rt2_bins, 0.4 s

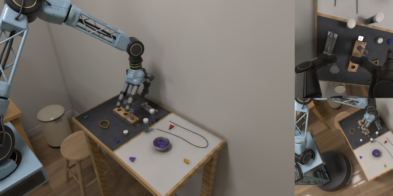R 728 6 106, -2 -6 -100, -99 -13 3, 36, tips 0 -31 158, 30 125 157, 0 28 160, -30 125 157. Base. Camera 93 -757 766, 56 62 -55, 72 -70 -5

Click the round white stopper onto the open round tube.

0 93 115 128 119 124 184 194 128 128 128 128 128 128 128 128 128 128 128 128 128 128 128
